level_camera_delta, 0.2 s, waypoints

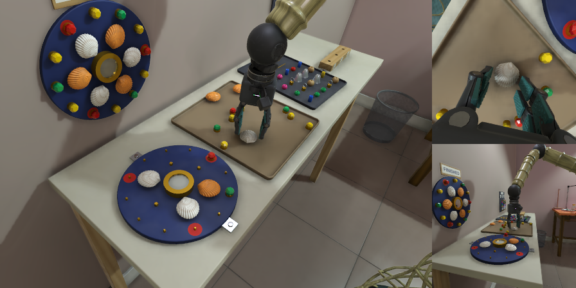R 126 486 591, 0 100 -1, -98 0 22, 53. Base. Camera 523, 4 69 73, 100 -6 0

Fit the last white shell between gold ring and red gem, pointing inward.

R500510500500499500498 B500500500
